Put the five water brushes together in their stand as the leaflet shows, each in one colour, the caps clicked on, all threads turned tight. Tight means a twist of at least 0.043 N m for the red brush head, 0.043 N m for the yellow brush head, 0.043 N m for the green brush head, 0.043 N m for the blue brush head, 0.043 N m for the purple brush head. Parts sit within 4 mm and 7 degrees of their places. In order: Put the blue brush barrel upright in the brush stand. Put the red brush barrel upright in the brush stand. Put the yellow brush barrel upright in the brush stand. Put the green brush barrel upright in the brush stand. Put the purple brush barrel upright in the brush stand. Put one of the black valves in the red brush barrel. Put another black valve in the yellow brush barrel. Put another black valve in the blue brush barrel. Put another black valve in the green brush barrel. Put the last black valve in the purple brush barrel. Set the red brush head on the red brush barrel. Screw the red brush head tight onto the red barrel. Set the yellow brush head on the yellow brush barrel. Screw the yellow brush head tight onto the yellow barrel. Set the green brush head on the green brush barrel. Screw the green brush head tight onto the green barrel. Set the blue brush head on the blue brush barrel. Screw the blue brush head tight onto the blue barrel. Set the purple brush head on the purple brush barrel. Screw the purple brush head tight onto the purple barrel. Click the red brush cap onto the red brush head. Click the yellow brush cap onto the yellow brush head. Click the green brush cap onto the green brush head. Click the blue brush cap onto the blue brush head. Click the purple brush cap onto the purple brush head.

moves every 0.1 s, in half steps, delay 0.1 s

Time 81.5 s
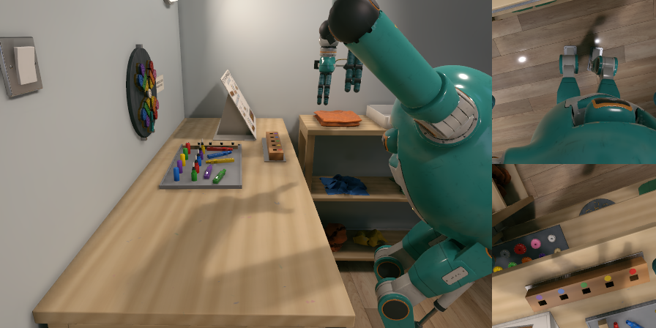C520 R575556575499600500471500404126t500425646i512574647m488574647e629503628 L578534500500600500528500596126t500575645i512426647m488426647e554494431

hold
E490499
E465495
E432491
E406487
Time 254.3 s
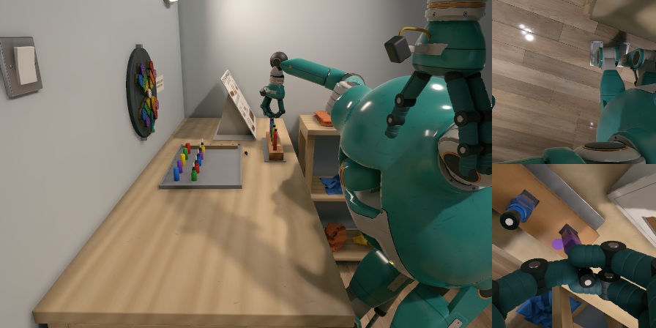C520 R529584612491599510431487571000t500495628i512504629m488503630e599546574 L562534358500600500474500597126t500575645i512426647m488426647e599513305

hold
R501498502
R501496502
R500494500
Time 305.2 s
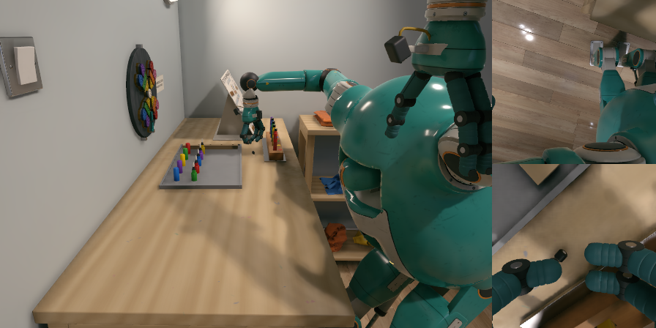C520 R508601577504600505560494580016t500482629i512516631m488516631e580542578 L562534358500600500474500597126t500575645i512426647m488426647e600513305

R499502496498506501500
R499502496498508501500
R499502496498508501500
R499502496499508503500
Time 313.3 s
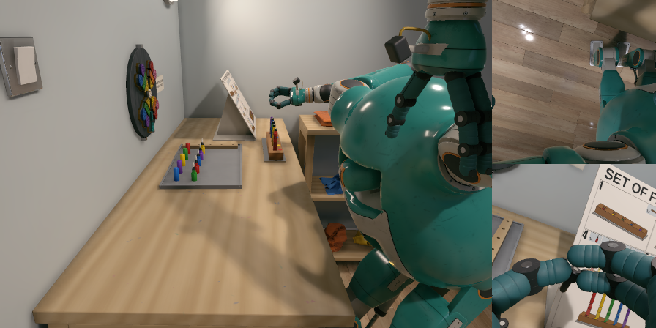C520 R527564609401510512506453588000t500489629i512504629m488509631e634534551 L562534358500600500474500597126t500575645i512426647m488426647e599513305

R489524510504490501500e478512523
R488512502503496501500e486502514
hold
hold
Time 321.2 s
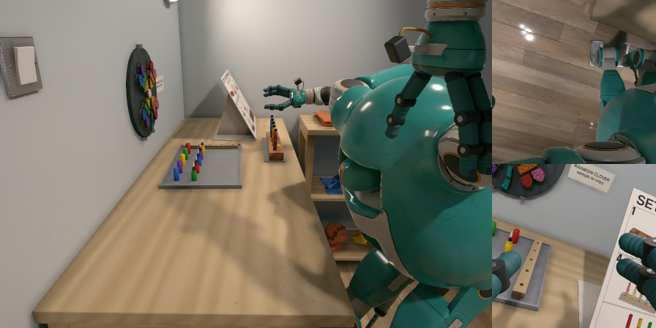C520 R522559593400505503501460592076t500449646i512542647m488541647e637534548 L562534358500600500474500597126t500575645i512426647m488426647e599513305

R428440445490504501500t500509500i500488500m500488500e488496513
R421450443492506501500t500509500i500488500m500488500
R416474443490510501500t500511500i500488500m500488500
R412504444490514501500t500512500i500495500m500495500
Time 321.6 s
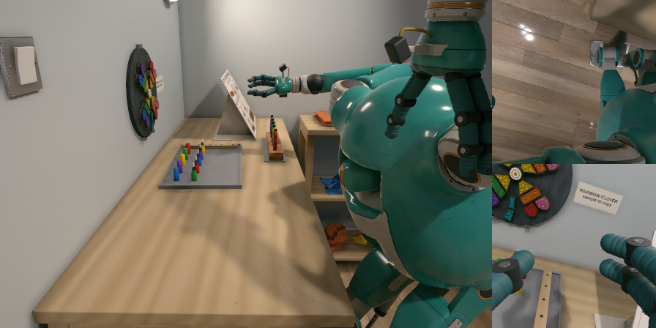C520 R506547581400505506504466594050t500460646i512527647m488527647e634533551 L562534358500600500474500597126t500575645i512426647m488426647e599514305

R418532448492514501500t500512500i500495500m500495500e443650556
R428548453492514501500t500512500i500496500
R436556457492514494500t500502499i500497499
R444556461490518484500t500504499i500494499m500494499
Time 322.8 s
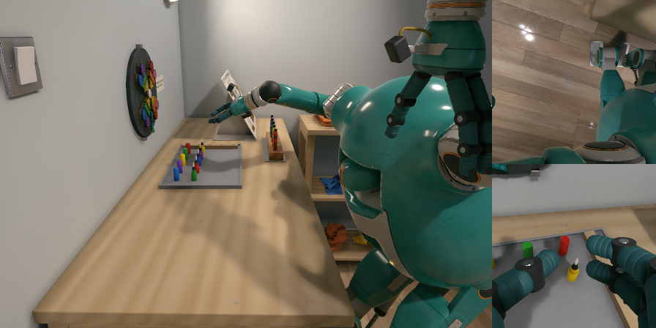C520 R473572557419548534529481594022t500479645i512518646m488518646e583566576 L562534358500600500474500597126t500575645i512426647m488426647e599513305

R477524466486514467500m500502500
R478520463486514467500
R480518461484514467500
R480516461482512468500
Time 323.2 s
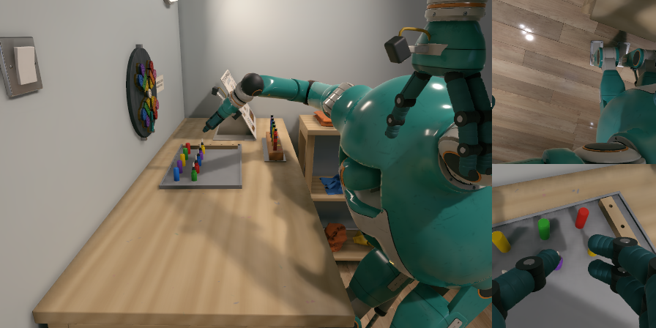C520 R469578549437569535534484593023t500479646i512519647m488519647e563553577 L562534358500600500474500597126t500575645i512426647m488426647e600513305

R482514460482512468500
R483510459482512468500
R485508457482512468500
R483508453482510468500
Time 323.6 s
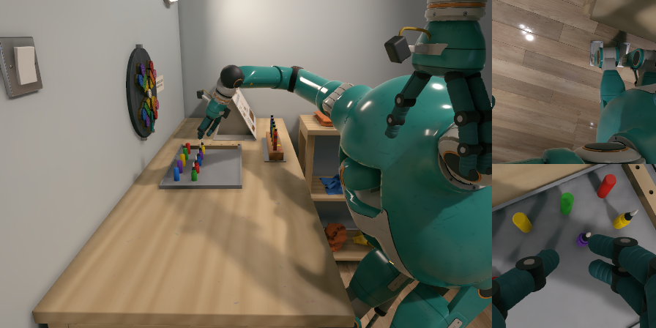C520 R465581540459586530540488591023t500479646i512519647m488520647e547540573 L562534358500600500474500597126t500575645i512426647m488426647e600513305

R483508451481510471500
R485508450480510469500
R486508448479510469500
R486510443479510469500e451454445
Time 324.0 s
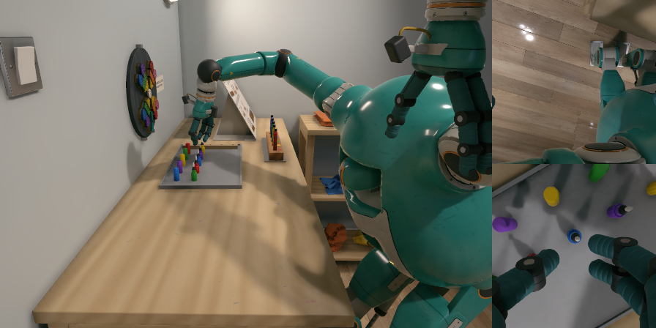C520 R462583529482597519544491589023t500479646i512519647m488520647e534525564 L562534358500600500474500597126t500575645i512426647m488426647e600513305

R489516445480510473500
R492530454482506479500
R494536470486504486500
R498536488
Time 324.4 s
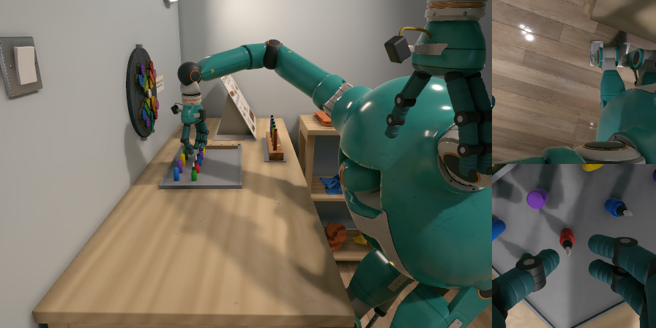C520 R460588518501600506548494588023t500479646i512519647m488520646e524517553 L562534358500600500474500597126t500575645i512426647m488426647e599513305

R499528498
hold
hold
hold
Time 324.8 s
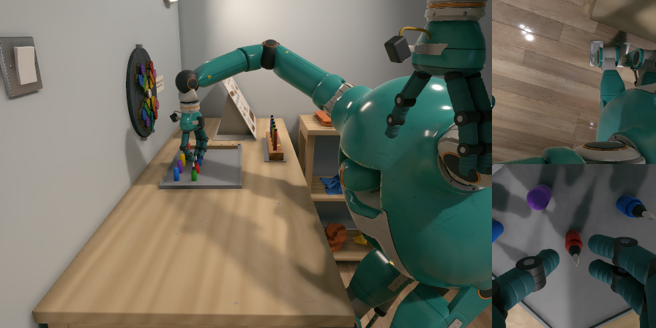C520 R460593517503600504548495587023t500479646i512519647m488520646e522517550 L562534358500600500475500597126t500575645i512426647m488426647e599513305

R502502499t500497500i500503500m500503500
R501506496
R502508495
R501510496
R499510498
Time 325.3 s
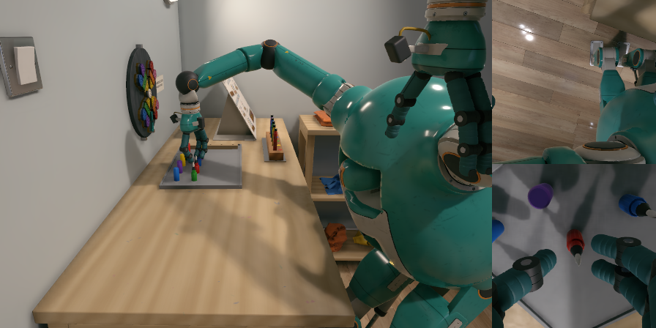C520 R460594517503600504548495587028t500477646i512522647m488522647e522517550 L562534358500600500474500597126t500575645i512426647m488426647e599513305

R500512500
R500512500
R500512500
R500510500
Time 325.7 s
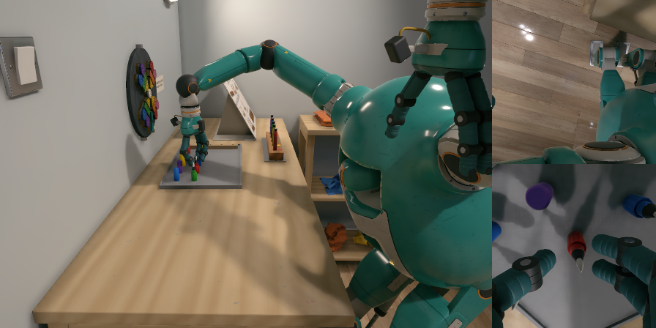C520 R460596516502600504548495587029t500476646i512522647m488522647e521518550 L562534358500600500474500597126t500575645i512426647m488426647e599513305

R500512500
R500512500
R500512500
R500510500
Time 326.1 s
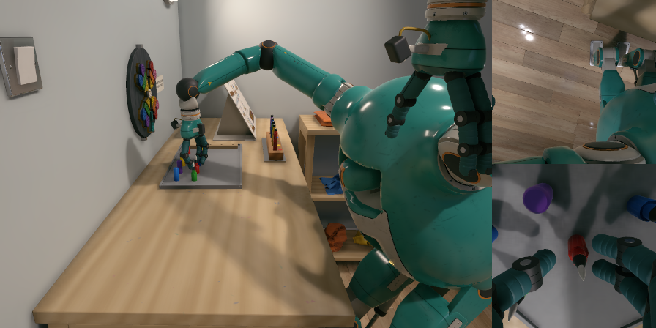C520 R460599516503600504548495587029t500476646i512522647m488522647e521518549 L562534358500600500474500597126t500575645i512426647m488426647e599513305

R502512499
R502510499
hold
hold
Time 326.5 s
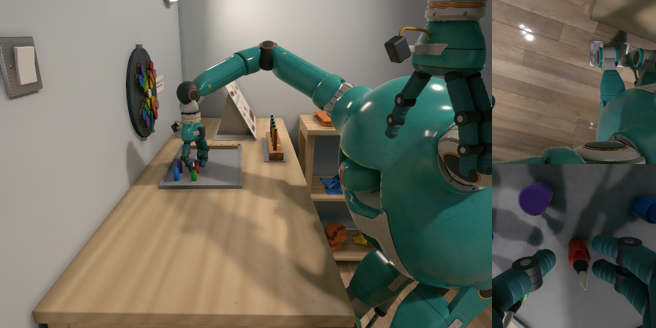C520 R461601516503600504548495587029t500476646i512522647m488522647e520518549 L562534358500600500474500597126t500575645i512426647m488426647e599513305

hold
Rt500506500i500495500m500495500
hold
Rt500506500i500495500m500495500
Rt500506500i500495500m500495500
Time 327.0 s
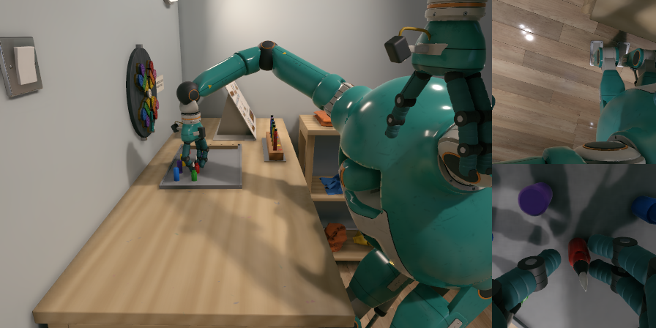C520 R461601516502600504548495587020t500481646i512519647m488519647e520518549 L562534358500600500474500597126t500575645i512426647m488426647e599513305

Rt500506500i500495500m500495500
Rt500506500i500495500m500495500
Rt500506500i500495500m500495500
Rt500502499i500498499m500499499
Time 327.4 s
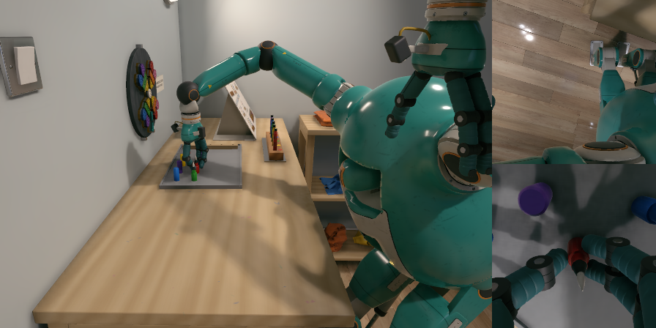C520 R461601516502600504548495587010t500487646i512514647m488514647e520518549 L562534358500600500474500597126t500575645i512426647m488426647e599513305

Rt500507497i500495498m500495498
Rt500511494i500491496m500492496
R501496502t500513494i500490496m500490496
R501484502t500513494i500489496m500490496
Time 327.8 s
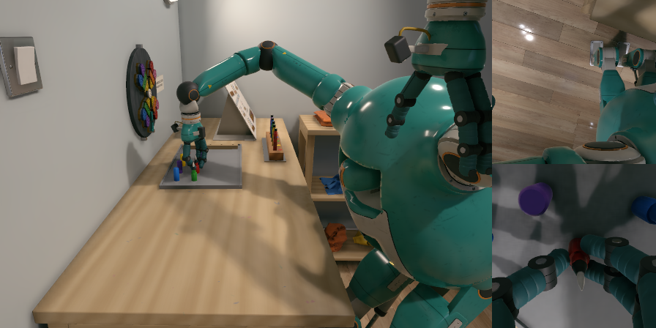C520 R461601516502600504548495587007t500489645i512513647m488513646e520518549 L562534358500600500474500597126t500575645i512426647m488426647e599513305

R500470500500498500500
R500454500500492500500
R506442504500482500500i500490496
R519434510500466500500
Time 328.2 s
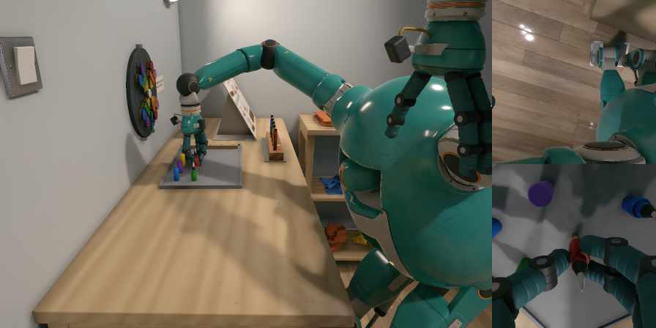C520 R461593517502600504544495589007t500489645i512513646m488513646e522517550 L562534358500600500474500597126t500575645i512426647m488426647e599513305

R534438518500452500500
R545450526499446498500
R551462531499444498500
R550470529500444500500
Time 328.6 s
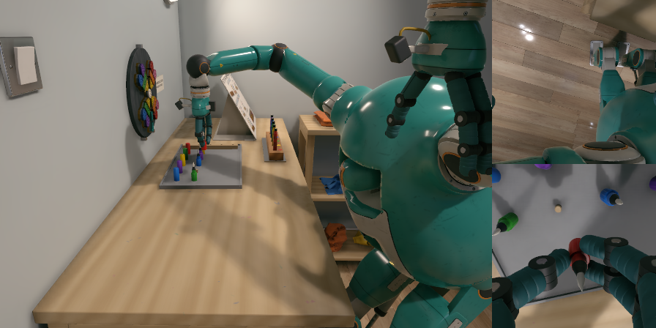C520 R469581521500600504511496599007t500489645i512513646m488513646e529520558 L562534358500600500474500597126t500575645i512426647m488426647e599513305

R549472530502446499500
R546472528501446497500
R543468527499444498500e535536528
R540466528499444498500e529534522
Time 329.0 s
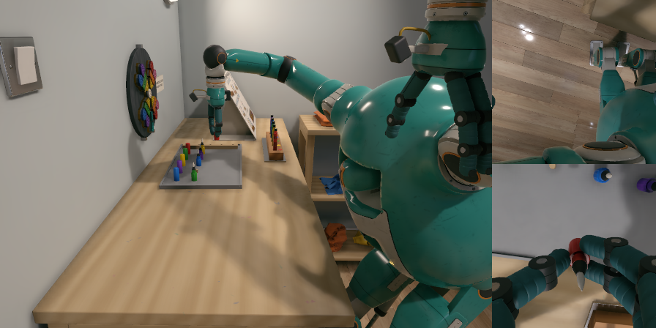C520 R479575527498600504470495595007t500489645i512513646m488513646e538531567 L562534358500600500474500597126t500575645i512426647m488426647e599513305

R538462529501446497500e523532517
R534460524501446497500e515528512
R534456524499444498500e516518509
R534454524499444498500e524498508
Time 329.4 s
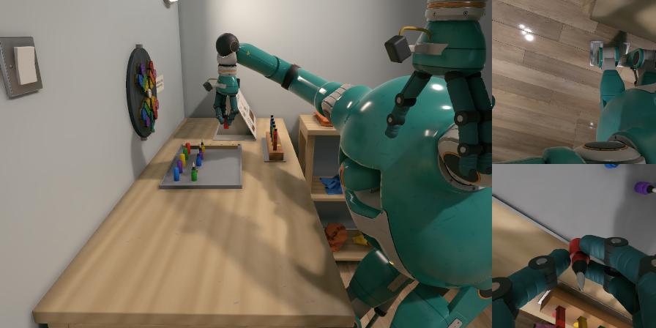C520 R487566533496600504434495575007t500489645i512513646m488513646e543538571 L562534358500600500474500597126t500575645i512426647m488426647e599513305

R534454524501446497500e537470508
R534454524501446497500e543462508
R535454526500446500500e547462507
R540452530500446500500e558460507
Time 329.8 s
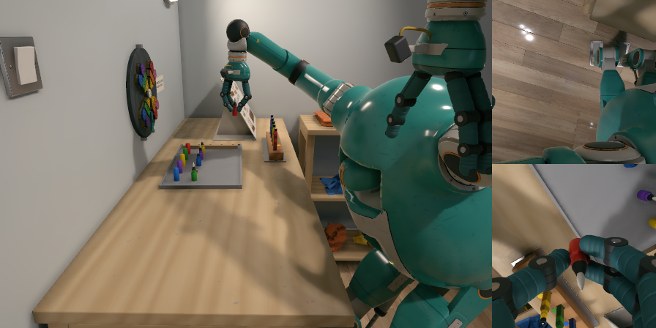C520 R495556538496600502410495542007t500489645i512513646m488513646e551534573 L562534358500600500474500597126t500575645i512426647m488426647e599513305

R551454535499448498500e566460506
R565466541499450498500e581472507
R577486545500460500500e596490508
R584516545500480500500e603512508
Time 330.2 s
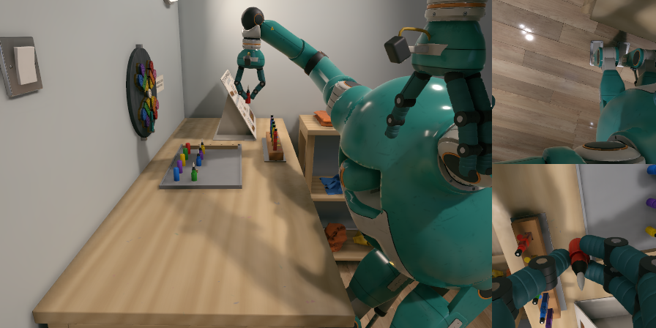C520 R507548546495600500400495506007t500489645i512513646m488513646e565527575 L562534358500600500474500597126t500575645i512426647m488426647e599513305

R582542539e599532505
R571558532e594542501
R557562524e577542496
R542558517e559536494
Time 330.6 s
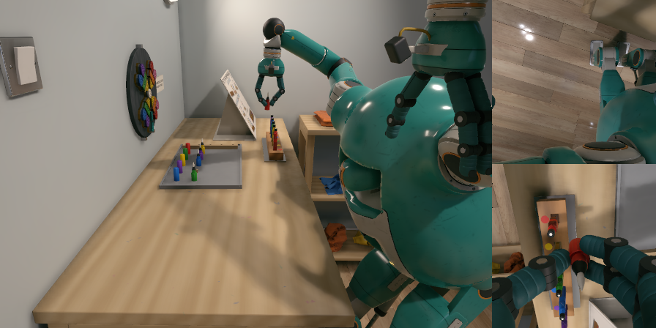C520 R523558554495600500400495501007t500489645i512513646m488513646e587533576 L562534358500600500474500597126t500575645i512426647m488426647e599513305

R529550511e542530494
R517536507e526520495
R507524502
R503512501
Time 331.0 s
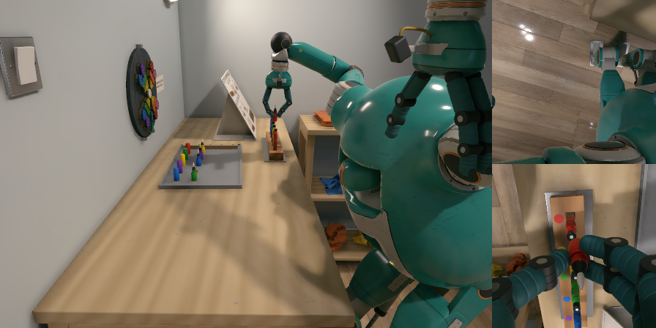C520 R529567556495600500400495501007t500489645i512513646m488513646e597539574 L562534358500600500474500597126t500575645i512426647m488426647e599513305

R500504500
hold
hold
R500500500499498498500
R501504502499498496500
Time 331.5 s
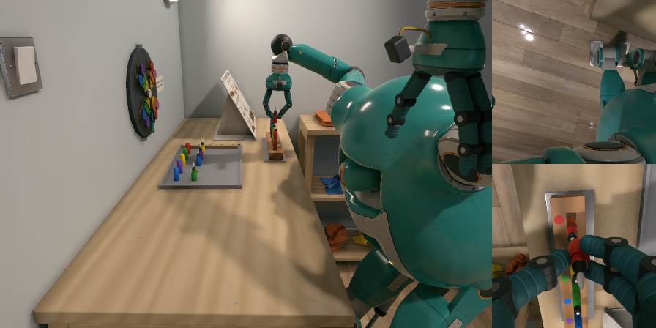C520 R529568556495600500400495501007t500489645i512513646m488513646e598540574 L562534358500600500474500597126t500575645i512426647m488426647e599513305

R503510503498500494500
R503512503500502494500
R503510503
R501510502500500500500
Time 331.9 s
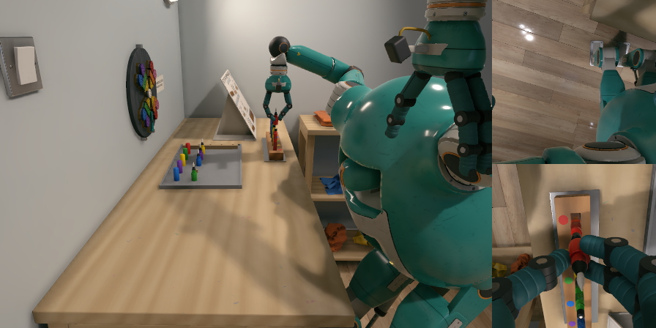C520 R530570557499600500400499501007t500489645i512513646m488513646e597540574 L562534358500600500474500597126t500575645i512426647m488426647e599513305

R500512500
R500512500
R500510500
R500512500
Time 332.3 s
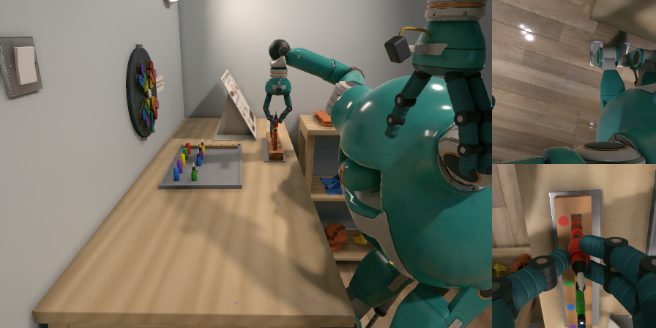C520 R530573557499600499400499501007t500489645i512513646m488513646e598541574 L562534358500600500474500597126t500575645i512426647m488426647e599513305

R500512500
R500512500
R500510500
R500510500
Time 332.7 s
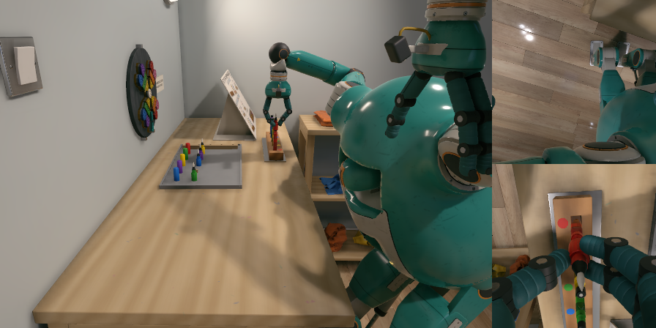C520 R530575557499600499400499501007t500489645i512513646m488513646e599542574 L562534358500600500474500597126t500575645i512426647m488426647e599513305

R500512500
R500512500
R500498500
hold
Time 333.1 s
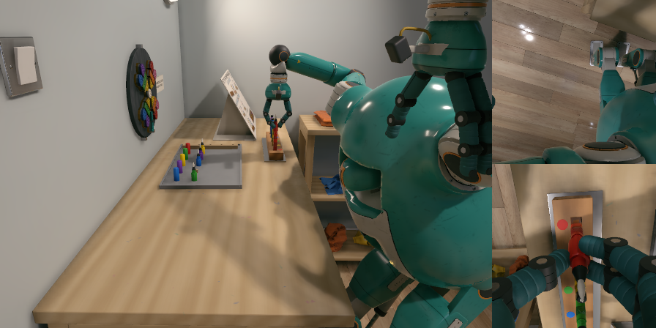C520 R530577557498600499400498501006t500489645i512512646m488513646e599543574 L562534358500600500474500597126t500575645i512426647m488426647e599513305

hold
hold
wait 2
R500500500500508500500
R499500498500528500500
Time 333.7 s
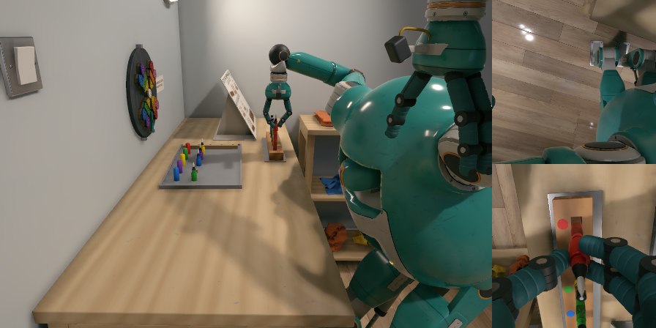C520 R530576557499600499400499501006t500489645i512512646m488513646e599542574 L562534358500600500474500597126t500575645i512426647m488426647e599513305

R501502497500550500500
R501502497500570500500
R499502498502584499500
R499502498502588499500
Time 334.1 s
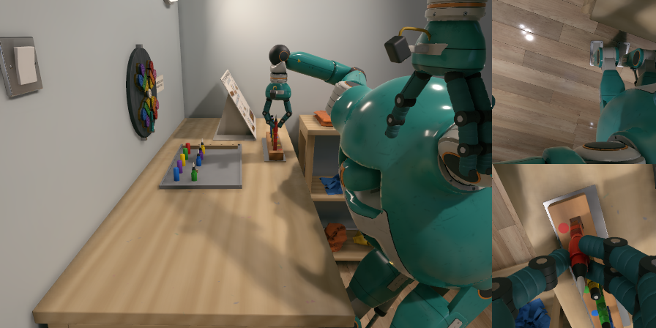C520 R530577556499600500406499535006t500489645i512512646m488513646e600540574 L562534358500600500474500597126t500575645i512426647m488426647e599513305

R499502496503588501500
R499502498501590502500
R497502499501590502500
R497502499500590500500
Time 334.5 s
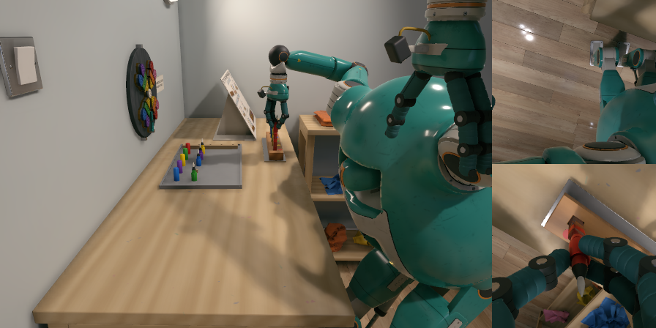C520 R530577556499600501447498585006t500489645i512512646m488513646e601536573 L562534358500600500474500597126t500575645i512426647m488426647e599513305

R497502499502588499500
R497502499502588499500
R497502499501588502500
R498502501501588502500
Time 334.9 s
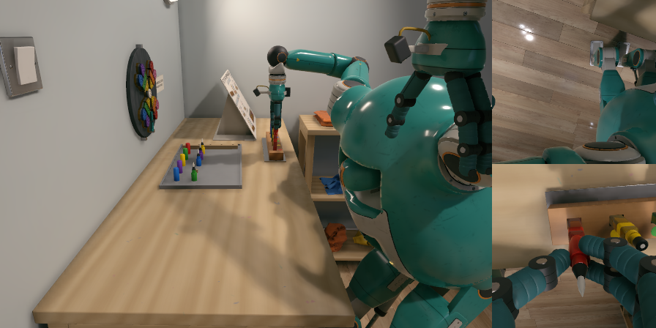C520 R529577556500600502511498599006t500489645i512512646m488513646e600531572 L562534358500600500474500597126t500575645i512426647m488426647e599513305

R498502501503590501500
R498502501502590499500
R498502501500590500500
R498502501500590500500
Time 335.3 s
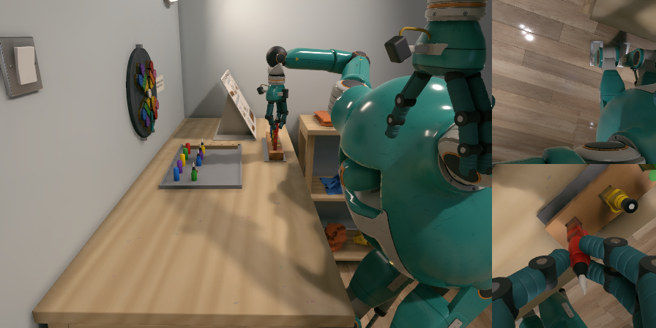C520 R529578556501600502569498572006t500489645i512512646m488513646e600527571 L562534358500600500474500597126t500575645i512426647m488426647e599513305

R499502503503588501500
R499502503502588499500
R499502503502590499500
R499502503503590501500
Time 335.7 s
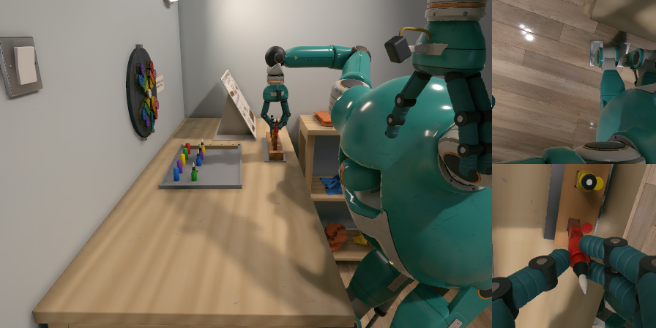C520 R528578556502600501599498514006t500489645i512512646m488513646e600522570 L562534358500600500474500597126t500575645i512426647m488426647e599513305

R499502504503588501500
R501502504500588500500
R501502502500590500500
R501502502502590499500
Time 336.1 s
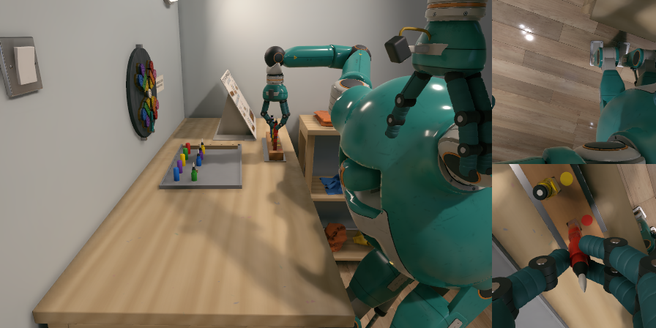C520 R528578557502600500587498450006t500489645i512512646m488513646e600522570 L562534358500600500474500597126t500575645i512426647m488426647e599513305

R501502504502588499500
R503502503502588499500
R503502501503590501500
R503502501503588501500
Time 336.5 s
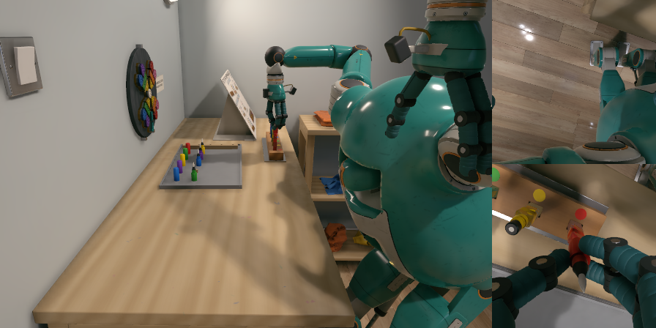C520 R528578557502600499538498407006t500489645i512512646m488513646e601522570 L562534358500600500474500597126t500575645i512426647m488426647e599513305

R503502501500588500500
R503502501500590500500
R503500501502590499500
R502502499502588499500
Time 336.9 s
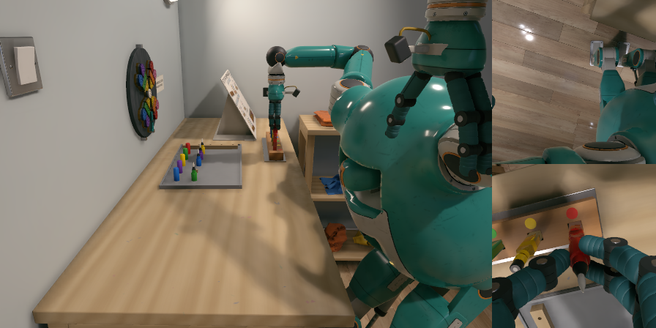C520 R529578557501600498472498404006t500489645i512512646m488513646e602522569 L562534358500600500474500597126t500575645i512426647m488426647e599513305

R502502499502586499500
R502502499500568500500
R502502499501544502500
R502502499500522500500
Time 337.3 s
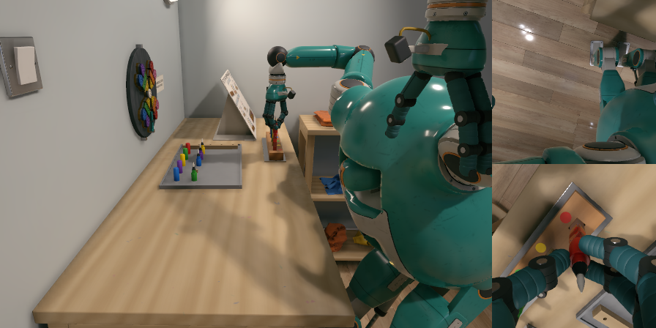C520 R529578557500600498423499436006t500489645i512512646m488513646e603522569 L562534358500600500474500597126t500575645i512426647m488426647e599513305

hold
hold
R500502500500500500500t500509496i500493497m500492497
Rt500503499i500497499m500497499
Rt500499500i500501500m500501500
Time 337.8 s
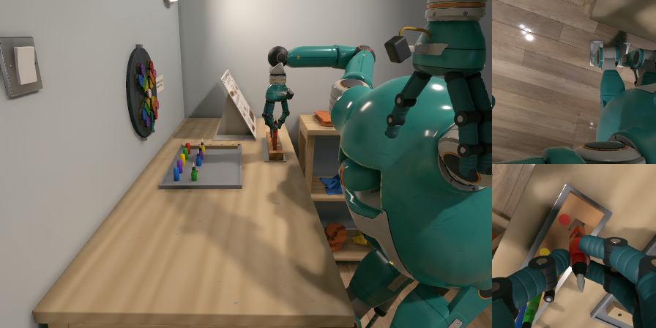C520 R529578557499600498417499445007t500489645i512512646m488513646e603522569 L562534358500600500474500597126t500575645i512426647m488426647e599513305

Rt500498500i500502500m500502500
Rt500497500i500503500m500503500
Rt500496500i500504500m500504500
Rt500493500i500506500m500506500
Ri500504500m500504500
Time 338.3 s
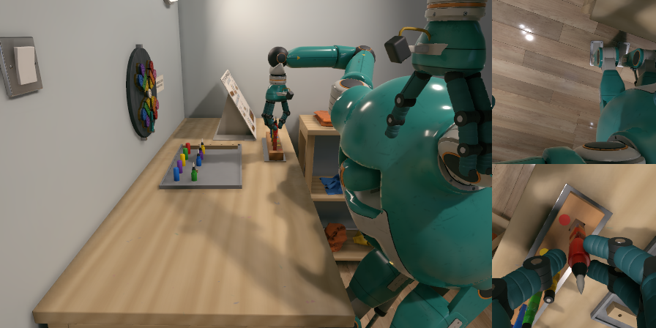C520 R530578557500600498417499444016t500484645i512516646m488517646e604522569 L562534358500600500474500597126t500575645i512426647m488426647e599513305

Rm500501500
hold
R500500500500498500500e499510503
R498500501500482500500e496534512
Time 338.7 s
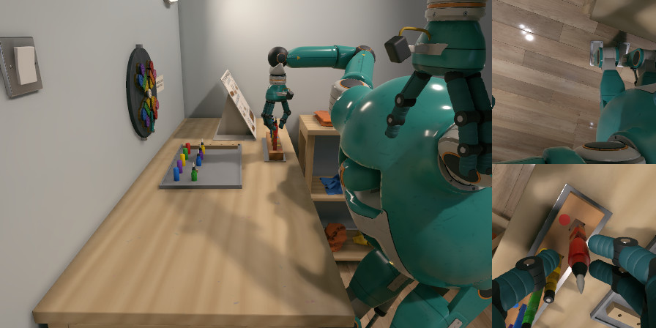C520 R530578557500600498417499444023t500479645i512519646m488519646e604522569 L562534358500600500474500597126t500575645i512426647m488426647e599513305

R499498503500460500500e488562521
R499498503500432500500e482568521
R498500501500408500500
R497500499499396498500
